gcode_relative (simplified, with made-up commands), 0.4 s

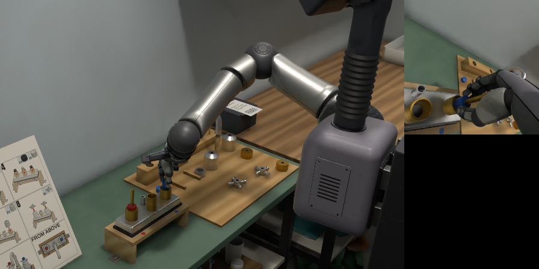R 465 -7 136, 2 -3 -100, 69 -72 3, 15, tips 12 24 104, 20 53 105, 5 52 105, -8 35 49. Base. Camera -210 1127 928, 41 -79 -45, -87 -49 7

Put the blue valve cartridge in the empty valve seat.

G91 G1 X-0.2 Y-0.2 Z-6.0 A0.0 B0.0 C0.0 S0.0
